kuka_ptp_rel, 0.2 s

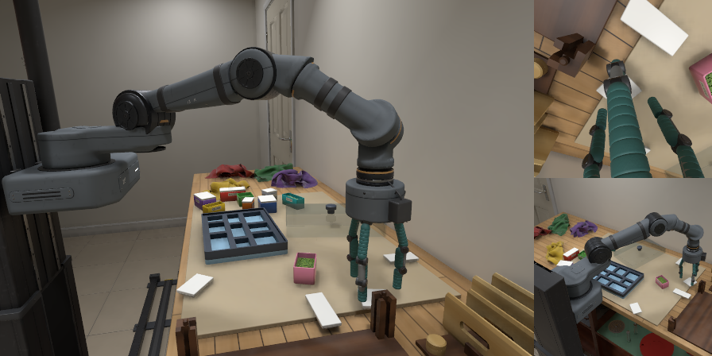R joints 3 29 69 54 -18 66 56, 642 -268 53, 1 -1 -100, -97 26 -1, 81. Torso joints 869. Base. Camera 355 -786 396, 17 96 -23, 98 -18 -3

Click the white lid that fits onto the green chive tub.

PTP_REL {A1 0.00, A2 -0.13, A3 1.77, A4 -0.66, A5 0.45, A6 -1.39, A7 0.58}
